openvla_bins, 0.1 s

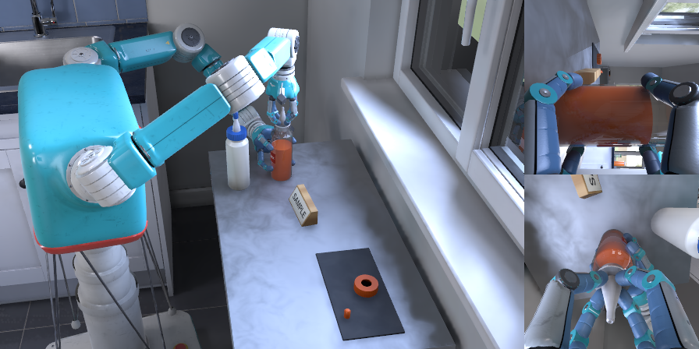R 54 -145 1583, 2 82 58, -66 -42 62, 16, tips 0 -15 122, 15 0 122, 0 15 122, -15 0 122. L 51 -54 1646, 44 50 -74, 63 -76 -14, 80, tips 0 48 123, 48 0 124, 0 -45 124, -45 0 124. Base. Camera 968, -2 -82 -57

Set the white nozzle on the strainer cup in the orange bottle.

128 128 128 128 128 128 39 128 127 128 129 128 128 128 130 128 126 128 128 128 128 128 128 128 128 132 128 128 128 128 128 128 128 128 128 128 128 128 128 128 128
